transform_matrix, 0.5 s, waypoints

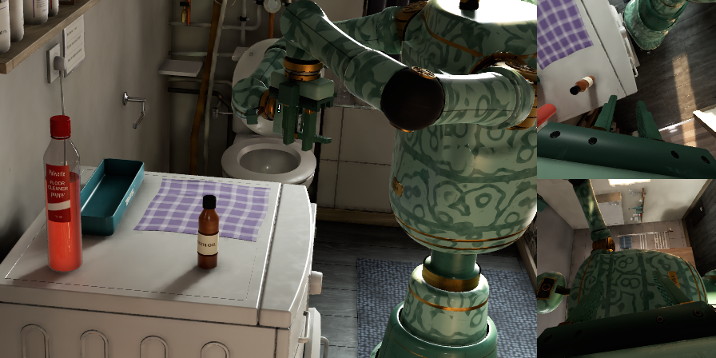R 296 -59 259, -66 75 6, 7 14 -99, 85. L 406 158 291, -1 0 -100, -63 78 0, 33. Base. Camera 753 1631 853, -18 -90 -39, -98 17 6
right matrix: 0.748 0.074 -0.659 0.296 0.647 0.139 0.750 -0.059 0.147 -0.988 0.056 0.259; gripper: 0.085
left matrix: -0.780 -0.625 -0.006 0.406 -0.625 0.780 -0.004 0.158 0.008 0.001 -1.000 0.291; gripper: 0.033
base: 0.000 0.000 0.000

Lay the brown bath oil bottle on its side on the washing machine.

right matrix: 0.886 -0.359 -0.294 0.319 0.341 0.073 0.937 -0.015 -0.315 -0.931 0.187 0.265
left matrix: -0.675 -0.738 -0.007 0.409 -0.738 0.675 -0.006 0.166 0.009 0.001 -1.000 0.286
